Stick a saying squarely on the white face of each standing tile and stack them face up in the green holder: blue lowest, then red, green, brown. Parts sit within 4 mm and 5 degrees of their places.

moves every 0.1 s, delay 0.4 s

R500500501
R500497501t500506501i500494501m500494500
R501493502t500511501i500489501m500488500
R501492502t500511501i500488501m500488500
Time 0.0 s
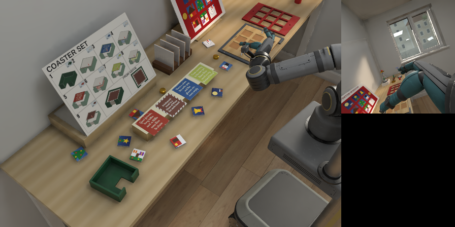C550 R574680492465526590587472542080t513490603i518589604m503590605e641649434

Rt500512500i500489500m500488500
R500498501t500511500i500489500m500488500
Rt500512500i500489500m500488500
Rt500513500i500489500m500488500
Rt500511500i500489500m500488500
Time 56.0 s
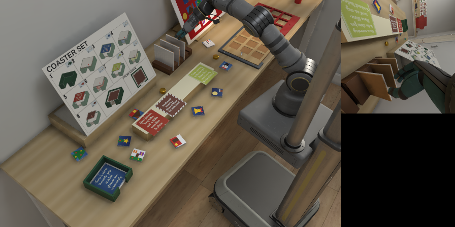C550 R512733566454582532442500418025t513520604i518558606m503558605e578672504

Re490508493
R501500501e483515489
Re480520488
Re480523488
Re481525489
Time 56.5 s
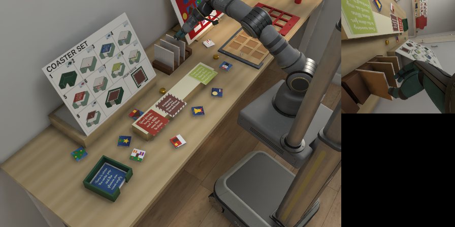C550 R511734566453582533442499418025t513520604i518558606m503558605e577673505

Re482528491
Re483530492
Re488524495
hold
R500500501
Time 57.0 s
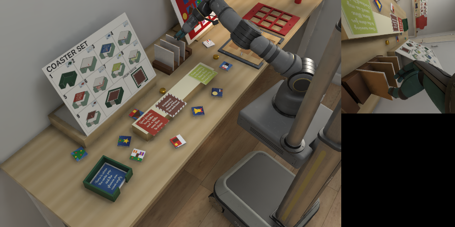C550 R511734566453582533442500418025t513520604i518558606m503558605e568682500

hold
hold
hold
R496508504501500500500
R491517507
R488522509
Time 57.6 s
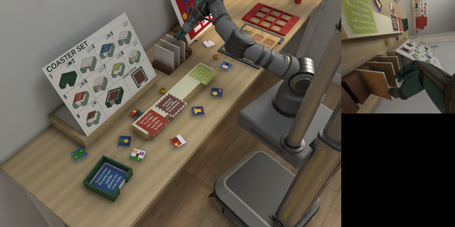C550 R511734566453582533442500418025t513520604i518558606m503558605e563691498

R489520508
R494512506
R498505503
hold
hold
Rt500503500i500496500m501497500
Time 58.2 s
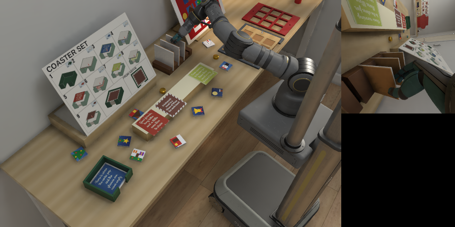C550 R507741569453582533442500418025t513520604i518558606m503558605e563695502

Rt500505500i500494500m501495500
Ri500494499
Rt500504500i500493499m500495500
Rt500504500i500494500m500495500
Rm500495500
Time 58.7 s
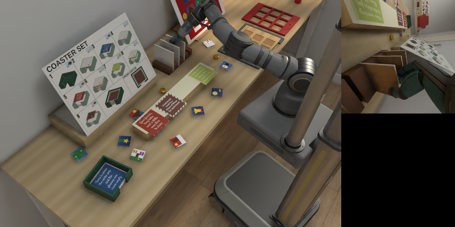C550 R506742570453582533442500418023t513521604i518556606m503557605e563696503

Rt500504500i500496500m500495500
Rt500504500i500494500m500495500
Rt500504500i500494500m500495500
Rt500499500i500499499m500495500
Rt500506498i499494498m500499499
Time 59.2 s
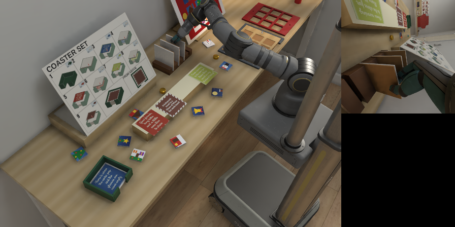C550 R506742570453582533442500418008t513527604i518548606m504549605e563696502

Rt502518493i499488495m500496497
Rt503529486i498481491m500494495
Rt504530485i498479489m500491495
hold
hold
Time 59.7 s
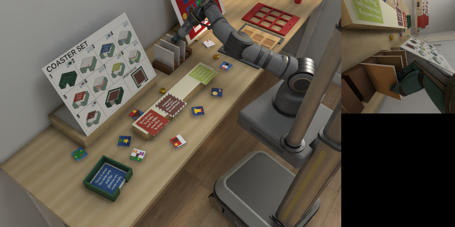C550 R506742570453582533442500418004t513528605i518545606m504545605e563696502

R500497500
R500488500
R501477500500501500500e501494497
R507470496499503501500
R514470491499506503500
R524477482498510506500
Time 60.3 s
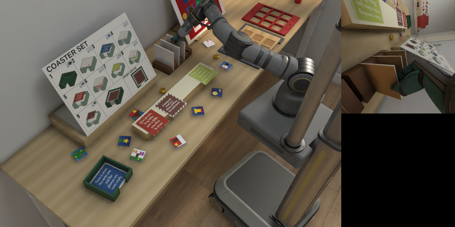C550 R506742570453582533442500418001t513531604i518544606m503544604e563696502

R533486476497514508500
R538492472496516509500e502479452
R540494471496516509500e505481454
R540494472496516509500e508483456
R540494472496516508500e511483459
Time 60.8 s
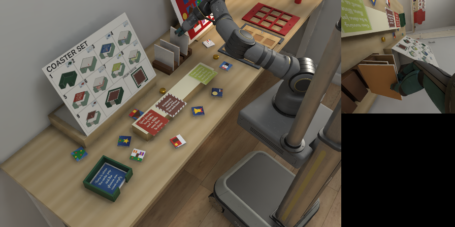C550 R512730565452580537435496424001t513531604i518544606m502545604e563690495

R536495475496515508500e512486463
R530496479497512506500
R519498488498508504500
R509499495
hold
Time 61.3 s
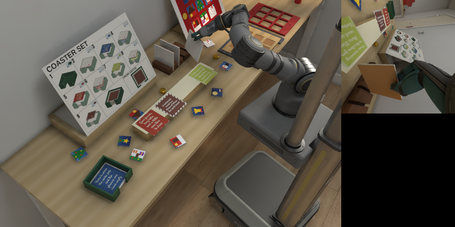C550 R530727552451575545419481445001t513531604i518544606m502545605e566680474

hold
hold
Rt503528486i498479489 B498503500
B496508500
B492514500
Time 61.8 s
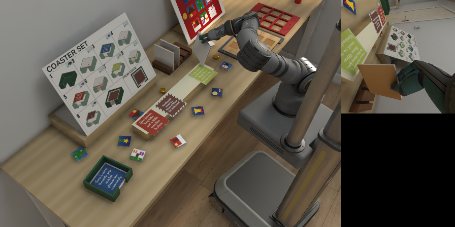C550 R537726548452574548415476453001t513531604i518544606m502545605e569677465

B489519500
B486525500
B483530500
B480535500
B478540500
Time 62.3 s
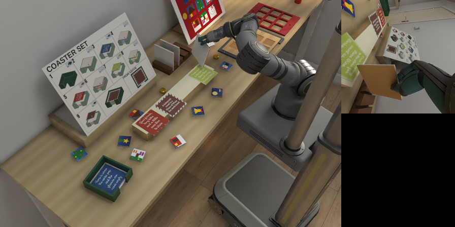C550 R535726543452574548415476453001t512531604i518544606m502545605e568677462

B475545500
B473549500
B471552500
B469555500
B467558500
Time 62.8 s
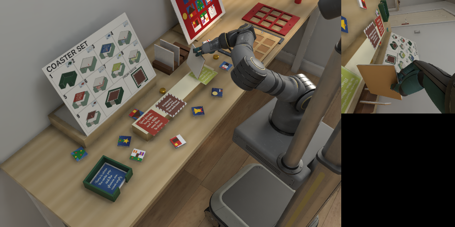C550 R528726523452574548415476453001t512531604i518544606m502545605e561677443

B466560500
B465561500
B465563500
B464564500
B464564500
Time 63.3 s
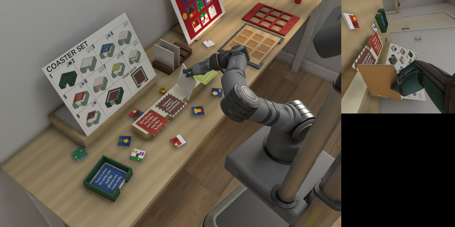C550 R517726491452574548415476453001t512531604i518544606m502545605e551677412

B465563500
B466562500
B466560500
B467558500
B468556500
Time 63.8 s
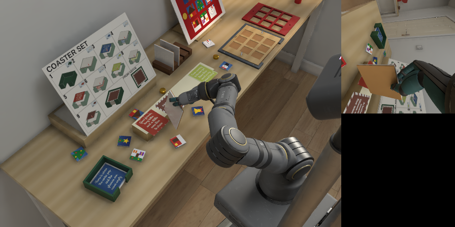C550 R504726453452574548415476453001t512531604i518544606m502545605e538677375

B470553500
B472550500
B474546500
B477541500
B480536500
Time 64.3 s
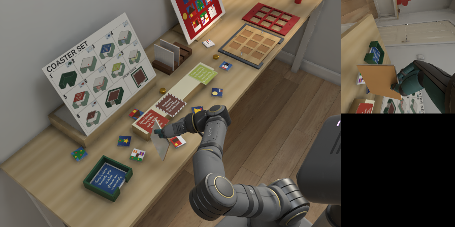C550 R493726419452574548415476453001t512531604i518544606m502545605e526677339

B482532500
B485527500
B488521500
B491516500
B494510500
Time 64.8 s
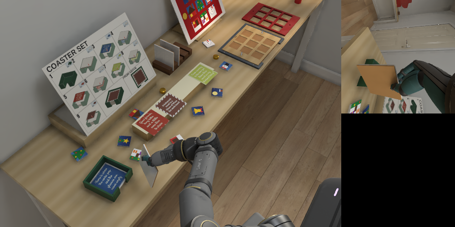C550 R484726394452574548415476453001t512531604i518544606m502545605e517677314

hold
hold
hold
hold
hold
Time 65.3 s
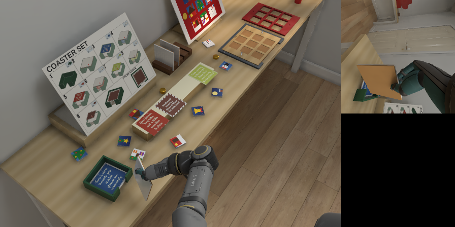C550 R481726384452574548415476453001t512531604i518544606m502545605e513677302

hold
R492502505499506504500
R484504509497513507500
R478506511496517510500
R477506512496518511500
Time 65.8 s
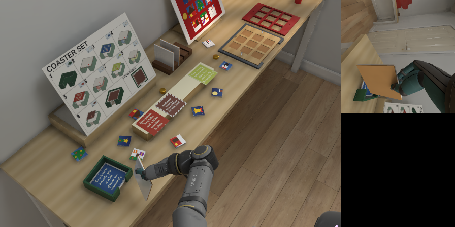C550 R481726384452574548415476453001t512531604i518544606m502545605e513677302

R477506512496519511500
R477506512496519510500e499507489
R477506511496519511500e498510490
R476506512496518511500e496512491
R476506512496519511500
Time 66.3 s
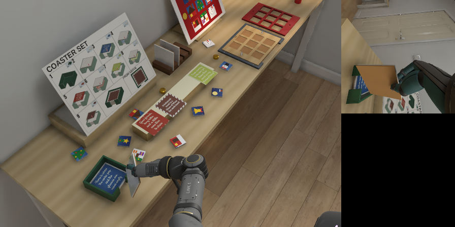C550 R472728388454570554411463473001t512531604i518544606m502545605e513678299

R476505512496519511500t503528486i498478488m502490494
R476506512496519511500
R476506512496518511500
R477506512496518510500i498479489m499491495
R479505511496517509500
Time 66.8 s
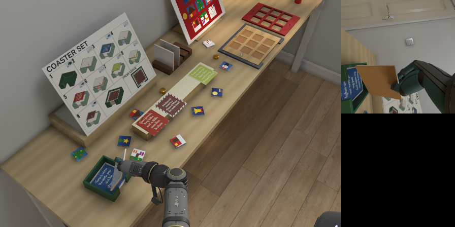C550 R461731394460567563415447503001t512531604i518544606m502545605e512682295

R487504507498511506500
R494502503499505503500t507527486i498481489m500487493
hold
hold
R501499501t508528486m504487492
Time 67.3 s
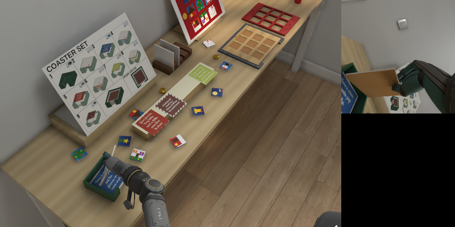C550 R451734400468566569429436529001t509531603i518542605m503547606e509690293

hold
hold
Rm501489494
R502499501
hold
